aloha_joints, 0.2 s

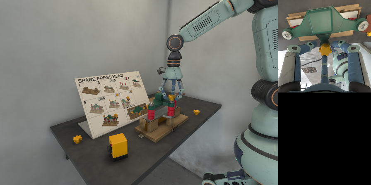R joints -12 0 114 -3 56 158, 364 75 178, -1 0 -100, -81 -58 1, 47, tips 0 -31 146, 27 16 146, -27 16 146. Torso joints 188. Base. Camera 210 729 391, 44 -85 -29, -89 -46 1
[-0.207, 0.001, 1.990, -0.048, 0.981, 2.750, 0.33, 0.000, -0.031, 0.146, 0.027, 0.016, 0.146, -0.027, 0.016, 0.146, 0.188, 0.000, 0.000, 0.000]

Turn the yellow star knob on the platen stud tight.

[-0.213, 0.001, 1.990, -0.055, 0.980, 2.385, 0.33, 0.000, -0.031, 0.146, 0.027, 0.015, 0.146, -0.028, 0.016, 0.146, 0.188, 0.000, 0.000, 0.000]
